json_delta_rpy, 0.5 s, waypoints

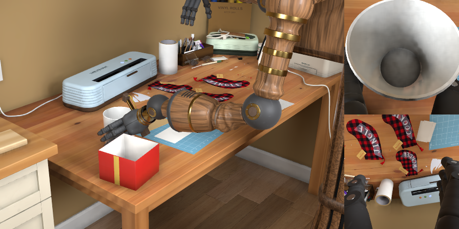R 699 -237 324, 0 0 -100, 0 100 0, 126, tips 0 -75 145, 23 74 147, 0 74 147, -23 74 147. L 586 327 53, 77 -6 -63, -8 -100 0, 126, tips 0 74 145, 23 -72 147, 0 -72 147, -23 -72 147. Camera -469 1354 780, 58 -71 -41, -77 -64 2

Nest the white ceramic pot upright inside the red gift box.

{"right": {"position": {"x": 0.0, "y": 0.1, "z": 0.0}}, "left": {"position": {"x": 0.0, "y": 0.0, "z": -0.1}, "grip": 0.83, "thumb": {"thumb_x": 0.0, "thumb_y": -10.8, "thumb_z": 0.2}, "index": {"index_x": 0.0, "index_y": 13.8, "index_z": 0.1}, "middle": {"middle_x": 0.0, "middle_y": 13.8, "middle_z": 0.1}, "ring": {"ring_x": 0.0, "ring_y": 13.8, "ring_z": 0.1}}}
